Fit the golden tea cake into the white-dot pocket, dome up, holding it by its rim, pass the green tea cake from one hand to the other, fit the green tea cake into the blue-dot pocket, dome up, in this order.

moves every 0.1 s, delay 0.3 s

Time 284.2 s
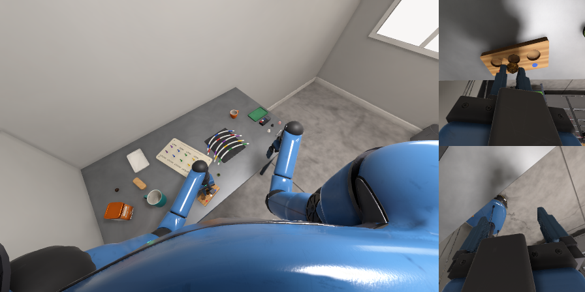C557 R585682351500600500598500521094e561647278 L487714305510597476592500540021e453650245

L501509500
L500506500
L500504500
hold
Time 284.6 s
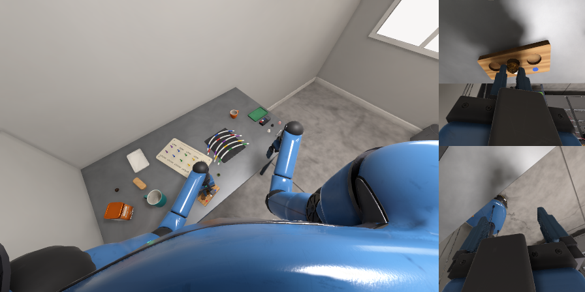C557 R585682351500600500598500521094e561647278 L487717305510597476592500540021e453650245

L500501500
hold
hold
L500500499500500500510
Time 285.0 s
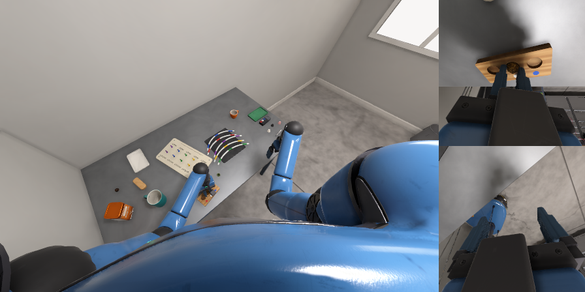C557 R585682351500600500598500521094e561647278 L487720305510597476592500540021e453650246

L500500499500500500508
L500500500
hold
L500499500
L500493501
L499486502500500500509
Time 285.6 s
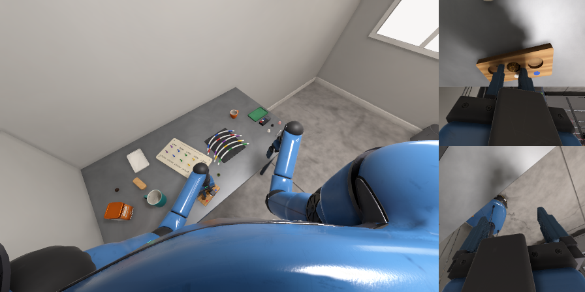C557 R585682351500600500598500521094e561647278 L487720305510597476592500540029e453650246

L499480502
L499478502
L499482502
L499488501
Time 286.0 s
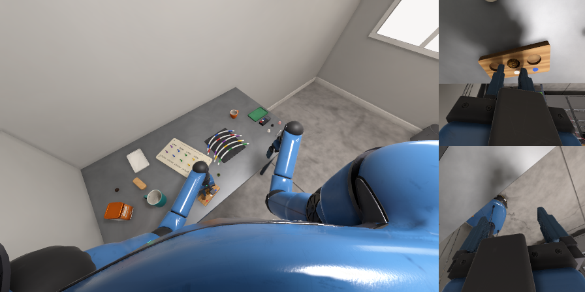C557 R585682351500600500598500521094e561647278 L487716306510597476592500540029e453650245

L500494501
L500498500
hold
hold
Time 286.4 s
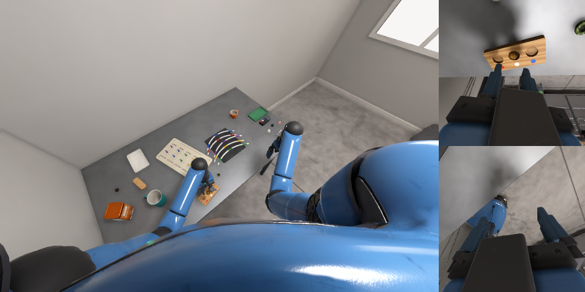C557 R585682351500600500598500521094e561647278 L486709307510597476592500540038e453650246

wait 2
L503501506503501501500
L507503514506502502500
L510505521509503503500
L512506526512504504500
L514506531514505504500
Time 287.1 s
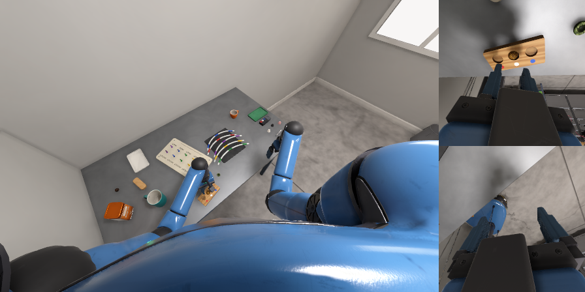C557 R585682351500600500598500521094e561647278 L487709308509597478592500539038e453649246

L515507532515505505500
L516507533516505505500
L515506532516505504500
L514505529514505504500
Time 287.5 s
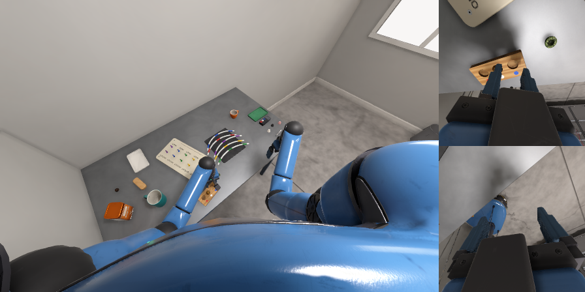C557 R585682351500600500598500521094e561647278 L492711319503600494594499533038e456648250

L512504524511504504500
L508502518509503502500
L505502512506502501500
L502501506
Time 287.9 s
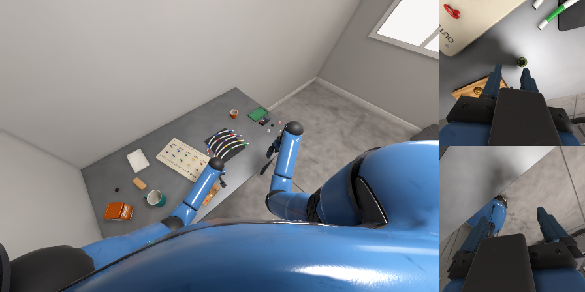C557 R585682351500600500598500521094e561647278 L499714333496599516597500526038e461647255

L501499502501500500500
hold
L500500499
L500501499
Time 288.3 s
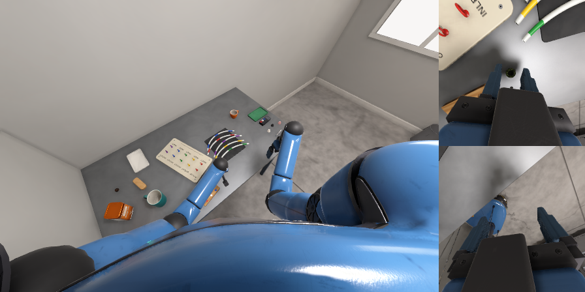C557 R585682351500600500598500521094e561647278 L501715339494597525597500523038e463646257

L500507500
L500513500
L500514500
L500512500
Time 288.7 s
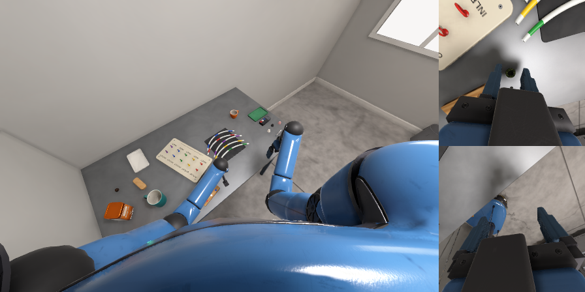C557 R585682351500600500598500521094e561647278 L501716338494597525597500523038e463646257

L500506500
hold
hold
L500500499
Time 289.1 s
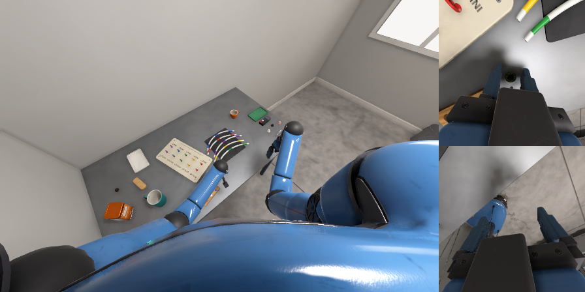C557 R585682351500600500598500521094e561647278 L501722338494597525597500523038e464646258

L500500499500500500478
L500500500
hold
hold
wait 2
